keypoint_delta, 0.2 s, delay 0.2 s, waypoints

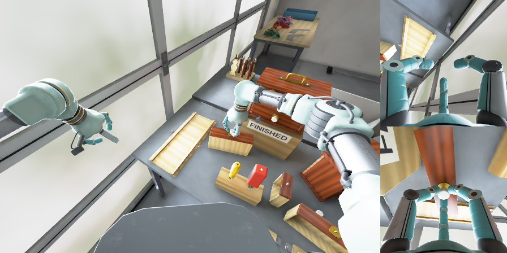R 215 581 508, 0 100 0, -81 0 -58, 19, tips 0 -17 146, 15 9 146, -16 9 146. L -300 443 359, 12 95 29, -85 25 -46, 43, tips 0 30 132, 26 -14 132, -25 -15 132. Base. Head -4 47. Camera 1509, 0 73 68, 100 0 0

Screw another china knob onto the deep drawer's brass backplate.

R499503499493499477509500525t500513493i484490490m516490491 L500500500503499502495502498t500500500i500500500m500500500 B500500500 E500500
